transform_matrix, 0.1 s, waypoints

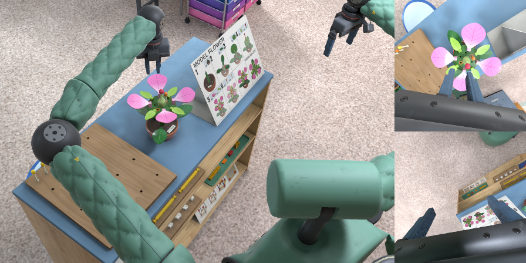R 492 -651 429, 0 0 -100, 0 100 0, 110. L 839 -110 331, 0 1 -100, -45 -89 -1, 24. Camera -77 450 1293, 48 -42 -77, -60 -80 5
right matrix: -1.000 0.001 -0.002 0.492 0.001 1.000 0.003 -0.651 0.002 0.003 -1.000 0.429; gripper: 0.110
left matrix: 0.894 -0.448 0.004 0.839 -0.448 -0.894 0.006 -0.110 0.001 -0.007 -1.000 0.331; gripper: 0.024

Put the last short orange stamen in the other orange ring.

right matrix: -1.000 -0.001 -0.003 0.493 -0.001 1.000 0.003 -0.651 0.003 0.003 -1.000 0.429
left matrix: 0.932 0.361 0.000 0.874 0.361 -0.932 0.005 0.039 0.002 -0.004 -1.000 0.273
